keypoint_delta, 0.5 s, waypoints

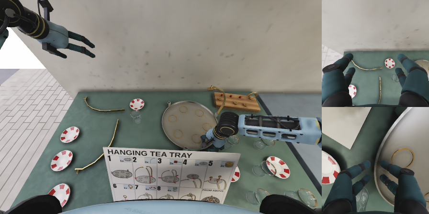R 252 609 223, 0 100 0, -53 0 85, 20, tips 19 -18 131, 19 18 131, -19 18 131, -19 -19 131. L -319 227 448, 5 77 64, 100 -4 -3, 96, tips 19 55 131, 19 -56 132, -19 -56 132, -19 56 132. Base. Head 0 52. Camera 635, 0 79 61, 100 0 0

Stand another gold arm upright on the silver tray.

R502434504497500504503500497t500500500i500500500m500500500r500500500 L544528493585403458700486496t500479500i500520500m500520500r500480500 B500500500
